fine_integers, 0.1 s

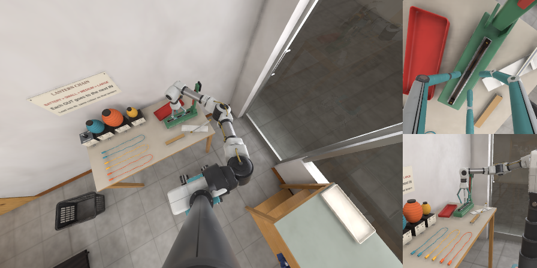R 638 -60 96, -1 0 -100, -100 -10 0, 50, tips 0 -32 199, 27 16 200, -28 16 200. Base. Camera 31 -27 1131, 33 -13 -93, -38 -93 0
63795,-5960,9607,23247,-21095,-74,5047,0,-3157,19944,2719,1585,19960,-2760,1593,19971,0,0,0

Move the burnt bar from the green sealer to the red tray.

63815,-5939,9485,23250,-21105,-46,4850,0,-2917,19946,2482,1448,19963,-2517,1441,19968,1,4,0
